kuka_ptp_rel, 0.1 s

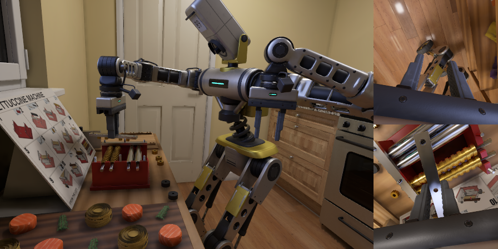R joints 96 5 -92 59 -83 93 -87, 526 -7 144, -2 -1 -100, 63 78 -2, 18. L joints 120 100 -91 142 -70 111 -94, 220 340 197, 0 0 -100, 64 -77 0, 40. Torso joints 339. Base. Camera 709 703 341, -53 -82 -22, -84 54 5

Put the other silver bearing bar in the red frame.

R: PTP_REL {A1 -0.24, A2 -5.38, A3 0.03, A4 -6.64, A5 -0.34, A6 -0.17, A7 -4.68}
R: GRIP(0.0)
L: PTP_REL {A1 0.02, A2 -0.03, A3 0.02, A4 0.03, A5 0.04, A6 0.01, A7 0.07}
